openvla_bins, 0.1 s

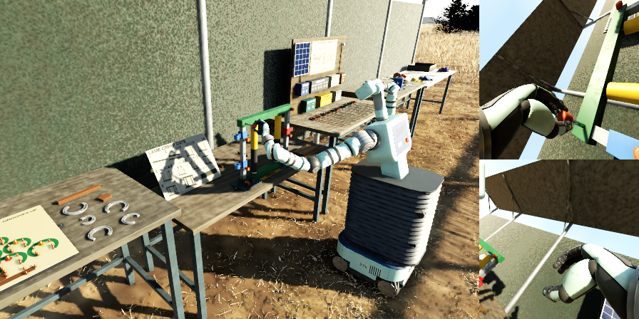R 890 -497 2088, -87 48 10, -49 -83 -28, 33, tips 13 16 104, 20 62 105, 5 62 105. L 83 -178 1583, -72 -28 64, -33 94 3, 13, tips 13 -26 104, 21 -51 105, 5 -51 105. Base. Camera 883, -2 -91 -41

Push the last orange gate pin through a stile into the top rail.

128 128 128 128 128 128 105 128 128 128 128 128 128 128 128 128 127 127 129 128 128 128 0 128 128 128 128 128 128 128 128 128 128 128 128
